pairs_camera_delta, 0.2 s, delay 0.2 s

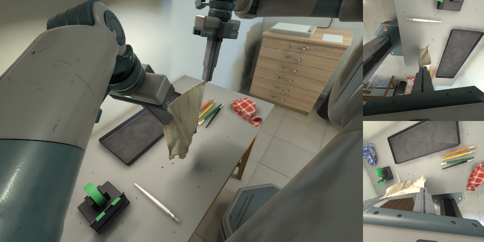R 83 -143 564, -12 84 53, 86 -17 48, 1. L -43 -7 450, 29 39 87, -89 -22 39, 2. Base. Camera 1378, -5 -74 -67

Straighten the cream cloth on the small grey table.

R: position x=+10 y=+1 z=+3 rotation rx=-3.0 ry=+10.6 rz=+5.8 grip=-1 | L: position x=-6 y=-6 z=-14 rotation rx=-2.3 ry=+1.5 rz=+2.2 grip=-2 | base forward=+0 left=+0 turn_left=+0.0
